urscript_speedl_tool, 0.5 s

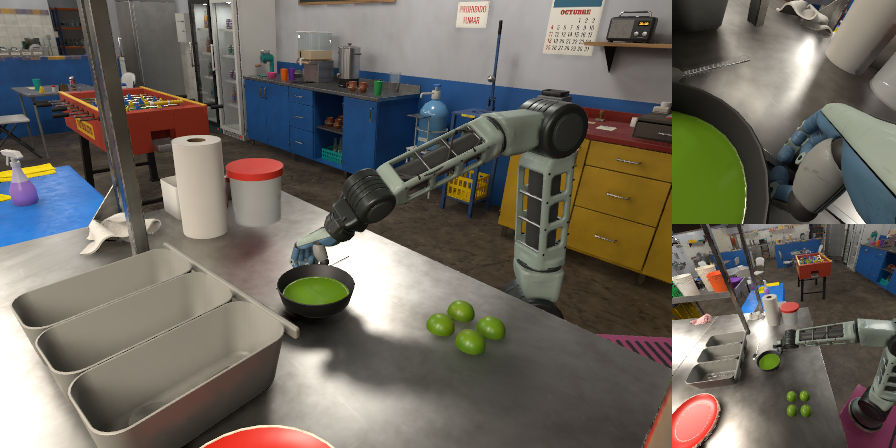R -53 465 768, -13 95 -28, -85 3 53, 1, tips 15 27 89, 16 45 90, 6 37 59, -8 34 53, -18 33 48. Camera 462, 1 41 91, 100 -2 0

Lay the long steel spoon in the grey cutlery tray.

speedl(in_tool([0.006, 0.005, -0.021, 0.00, 0.00, 0.00]), a=5)
rq_move(254)
set_thumb([0.000, 0.000, 0.000])
set_index([0.000, -0.002, 0.000])
set_middle([0.000, 0.000, -0.003])
set_ring([0.000, 0.002, -0.006])
set_little([-0.001, 0.002, -0.002])
